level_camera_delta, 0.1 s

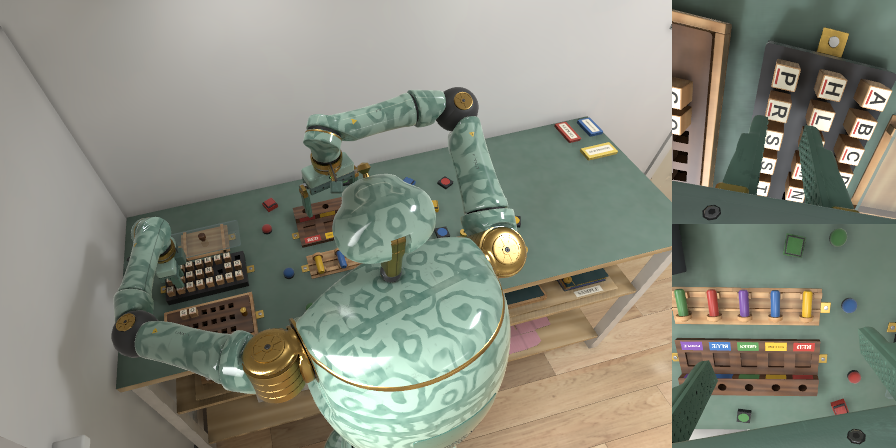R -64 820 742, 0 100 0, -89 0 -46, 110. L -509 1064 695, 0 100 0, -24 0 97, 26. Base. Camera 1140, -5 77 63, 100 6 0

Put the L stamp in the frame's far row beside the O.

R500500500 L487503522501500501500 B500500500
